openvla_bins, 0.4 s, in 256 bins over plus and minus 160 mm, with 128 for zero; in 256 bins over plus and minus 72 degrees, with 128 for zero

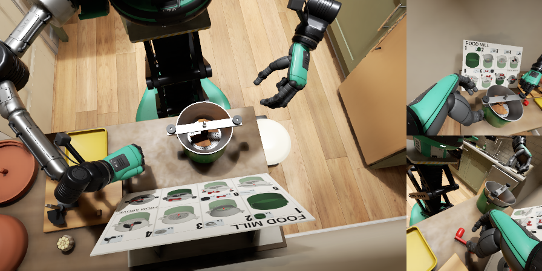R -204 65 760, -11 16 98, 85 -50 18, 12, tips 15 27 124, 15 66 125, 7 43 72, -10 41 64, -22 39 58. L 149 -110 680, -69 42 58, -26 -90 34, 44, tips 15 -17 124, 23 -76 125, 6 -76 125, -10 -40 67, -22 -39 59. Base. Camera 800, 0 -36 -93

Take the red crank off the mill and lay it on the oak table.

128 126 122 128 128 128 35 128 126 128 128 130 128 128 128 131 128 127 129 129 128 129 128 128 128 128 128 128 117 128 128 128 128 128 128 128 128 128 128 128 128 128 128 128 128 128 128
